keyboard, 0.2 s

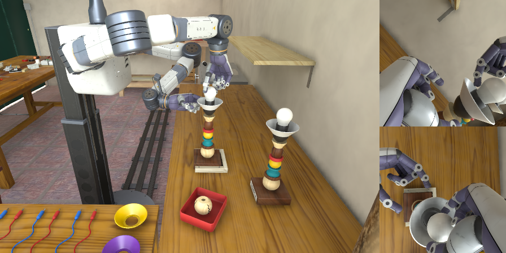R 76 283 850, -31 87 -39, 53 50 69, 31, tips 15 15 125, 15 78 125, 6 44 74, -10 40 66, -21 39 59. L 39 355 903, 60 0 -80, -80 0 -60, 40, tips 15 -9 124, 15 -85 125, 7 -43 74, -10 -40 66, -21 -39 59. Base. Camera 588, 0 45 89, 100 -1 0

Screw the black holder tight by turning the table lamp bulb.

R> a1 q26 L> x1
